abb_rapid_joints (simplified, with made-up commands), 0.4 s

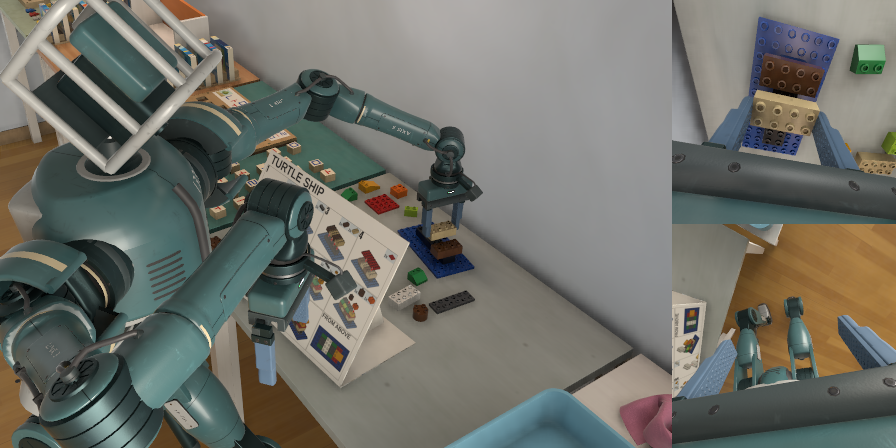R joints 117 40 -87 120 -62 97 -98, 330 -124 1112, 0 0 -100, 0 -100 0, 110. L joints 87 75 -111 64 -80 68 -62, 419 602 834, 0 0 -100, -76 -65 0, 63. Torso joints 386. Base. Camera 602 -789 1795, -24 79 -57, 95 30 1
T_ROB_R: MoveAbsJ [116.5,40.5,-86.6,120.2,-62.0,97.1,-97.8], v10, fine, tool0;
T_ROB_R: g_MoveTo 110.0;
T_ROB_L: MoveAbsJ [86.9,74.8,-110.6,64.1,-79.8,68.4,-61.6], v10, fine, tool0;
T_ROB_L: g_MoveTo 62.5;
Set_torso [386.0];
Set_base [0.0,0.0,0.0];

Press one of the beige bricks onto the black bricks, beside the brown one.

T_ROB_L: MoveAbsJ [84.3,73.6,-110.8,62.4,-78.5,66.0,-63.0], v50, fine, tool0;
T_ROB_L: g_MoveTo 49.5;
Set_base [-0.1,-0.1,0.0];
